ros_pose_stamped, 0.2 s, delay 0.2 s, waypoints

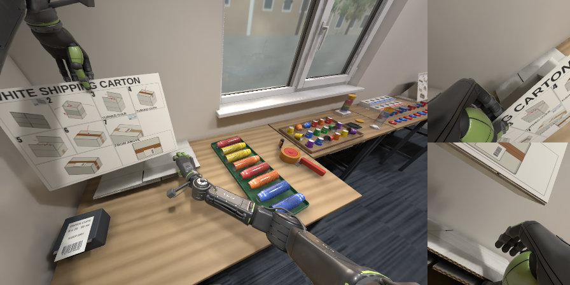R 602 132 97, 59 40 -70, 68 22 70, 56, tips 16 11 125, 21 82 126, 4 82 125, -12 82 121, -28 85 109. L 577 331 491, -27 -9 -96, -91 -29 28, 0, tips 15 -38 123, 20 -50 125, 4 -50 125, -13 -47 121, -27 -48 109. Base. Head -5 38. Camera 108 -5 619, 79 -7 -61, -8 -100 0
right_pose: {position: {x: 0.6020, y: 0.1318, z: 0.0973}, orientation: {x: 0.511, y: 0.767, z: 0.360, w: 0.144}}
right_gripper: {position: 0.0563}
right_thumb: {thumb_x: 0.0158, thumb_y: 0.0105, thumb_z: 0.1249}
right_index: {index_x: 0.0206, index_y: 0.0817, index_z: 0.1256}
right_middle: {middle_x: 0.0040, middle_y: 0.0819, middle_z: 0.1252}
right_ring: {ring_x: -0.0123, ring_y: 0.0823, ring_z: 0.1215}
right_little: {little_x: -0.0277, little_y: 0.0849, little_z: 0.1093}
left_pose: {position: {x: 0.5771, y: 0.3307, z: 0.4915}, orientation: {x: 0.799, y: -0.583, z: -0.085, w: 0.116}}
left_gripper: {position: 0.0000}
left_thumb: {thumb_x: 0.0151, thumb_y: -0.0380, thumb_z: 0.1230}
left_index: {index_x: 0.0205, index_y: -0.0501, index_z: 0.1248}
left_middle: {middle_x: 0.0043, middle_y: -0.0500, middle_z: 0.1247}
left_ring: {ring_x: -0.0134, ring_y: -0.0473, ring_z: 0.1215}
left_little: {little_x: -0.0273, little_y: -0.0479, little_z: 0.1086}
base: {forward: 0.0000, left: 0.0000, turn_left: 0.000}
head: {pan: -0.082, tilt: 0.659}

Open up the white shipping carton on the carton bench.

right_pose: {position: {x: 0.6105, y: 0.1339, z: 0.0949}, orientation: {x: 0.513, y: 0.794, z: 0.322, w: 0.040}}
right_gripper: {position: 0.0418}
right_thumb: {thumb_x: 0.0159, thumb_y: 0.0215, thumb_z: 0.1239}
right_index: {index_x: 0.0206, index_y: 0.0821, index_z: 0.1255}
right_middle: {middle_x: 0.0040, middle_y: 0.0820, middle_z: 0.1258}
right_ring: {ring_x: -0.0123, ring_y: 0.0820, ring_z: 0.1214}
right_little: {little_x: -0.0277, little_y: 0.0847, little_z: 0.1093}
left_pose: {position: {x: 0.5773, y: 0.3309, z: 0.4923}, orientation: {x: 0.799, y: -0.583, z: -0.086, w: 0.116}}
left_thumb: {thumb_x: 0.0178, thumb_y: -0.0688, thumb_z: 0.1071}
left_index: {index_x: 0.0188, index_y: -0.0252, index_z: 0.1101}
left_middle: {middle_x: 0.0046, middle_y: -0.0465, middle_z: 0.1225}
left_ring: {ring_x: -0.0120, ring_y: -0.0427, ring_z: 0.1191}
left_little: {little_x: -0.0279, little_y: -0.0485, little_z: 0.1093}
base: {forward: -0.0004, left: -0.0001, turn_left: 0.000}
head: {pan: -0.098, tilt: 0.659}
